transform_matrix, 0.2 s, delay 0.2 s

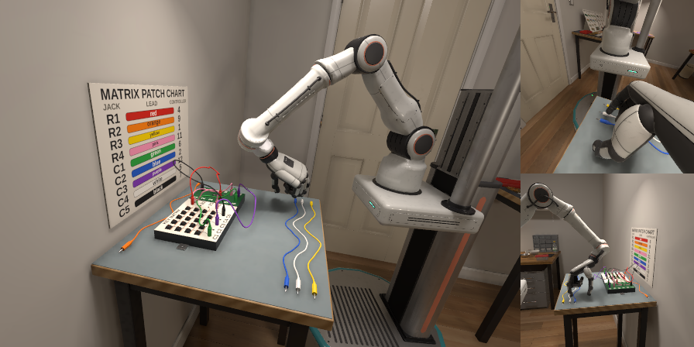R 468 20 47, -7 -42 -90, -99 15 1, 47, tips 21 20 176, 21 113 178, 9 62 106, -14 57 94, -30 55 85. Base. Camera 587 861 413, 0 -94 -34, -100 -3 9
matrix: -0.135 -0.988 -0.070 0.468 -0.894 0.152 -0.422 0.020 0.428 0.005 -0.904 0.047; gripper: 0.047; thumb: 0.021 0.020 0.176; index: 0.021 0.113 0.178; middle: 0.009 0.062 0.106; ring: -0.014 0.057 0.094; little: -0.030 0.055 0.085
base: 0.000 0.000 0.000

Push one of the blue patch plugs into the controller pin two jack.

matrix: -0.135 -0.989 -0.066 0.468 -0.896 0.150 -0.417 0.021 0.422 0.003 -0.907 0.038
